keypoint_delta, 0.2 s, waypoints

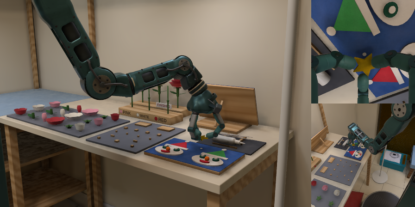R 145 343 1026, 0 100 0, -99 0 15, 27, tips 0 -21 136, 20 12 137, -18 10 136. Base. Camera 387, 0 21 98, 100 2 0

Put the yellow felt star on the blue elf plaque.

R500508501486500501516500497t500501499i494497496m503500499 B500500500
